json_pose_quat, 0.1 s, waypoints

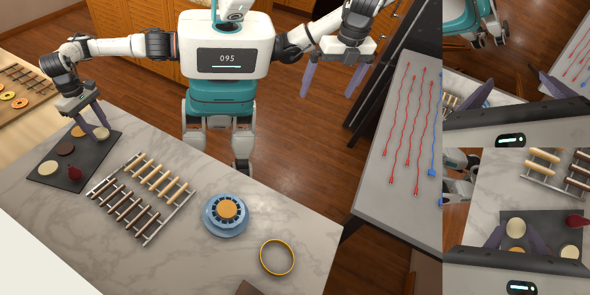R 295 -445 923, 11 22 -97, 89 -46 0, 55. L 338 283 1136, 0 0 -100, 0 100 0, 128. Base. Camera 936 -85 1618, -63 7 -77, 5 100 5
{"right": {"position": [0.295, -0.445, 0.923], "rotation": [0.063, -0.849, -0.514, -0.105], "gripper": 0.055}, "left": {"position": [0.338, 0.283, 1.136], "rotation": [0.000, 0.000, 1.000, 0.000], "gripper": 0.128}, "base": [0.000, 0.000, 0.000]}

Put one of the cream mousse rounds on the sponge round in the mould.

{"right": {"position": [0.305, -0.431, 0.934], "rotation": [0.062, -0.853, -0.508, -0.104]}}
